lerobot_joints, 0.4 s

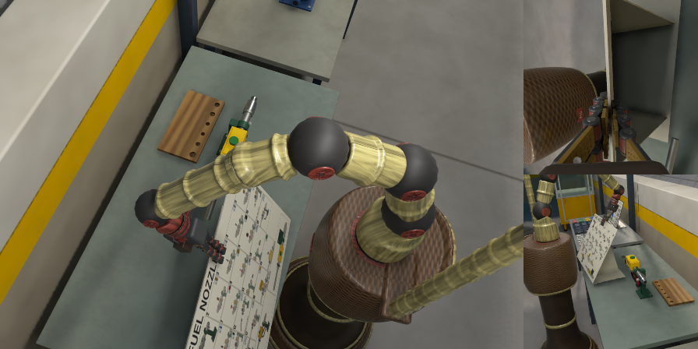R joints -17 21 33 82 8 76 -79, 467 169 358, -53 -3 -85, 85 3 -53, 2. Torso joints 424. Base. Camera 376 526 1556, 2 -46 -89, -97 -23 9
{"j1.pos": -16.7, "j2.pos": 21.1, "j3.pos": 32.9, "j4.pos": 81.6, "j5.pos": 7.6, "j6.pos": 75.8, "j7.pos": -79.5, "grip.pos": 2, "t1.pos": 424.5, "forward.pos": 0.0, "left.pos": 0.0, "turn_left.pos": 0.0}

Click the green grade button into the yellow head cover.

{"j1.pos": -18.1, "j2.pos": 33.7, "j3.pos": 26.6, "j4.pos": 67.1, "j5.pos": 4.6, "j6.pos": 84.4, "j7.pos": -83.3, "grip.pos": 0, "t1.pos": 424.6, "forward.pos": 0.0, "left.pos": 0.0, "turn_left.pos": 0.0}
